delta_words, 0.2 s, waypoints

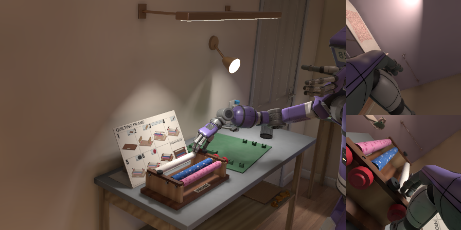R 160 701 1673, -41 91 -7, -55 -31 -78, 60, tips 15 10 124, 24 86 125, 7 85 126, -10 40 66. L 423 216 1137, -98 1 19, 18 -28 94, 96, tips 15 12 123, 21 -106 124, 4 -106 125, -13 -107 122. Base. Camera 805, 1 30 95, 100 -4 0

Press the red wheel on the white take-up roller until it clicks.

R right 20 up 29 near 1 tipaway 0 open 27t500485500i500514500m499514500r500500500 L right 0 B500500500
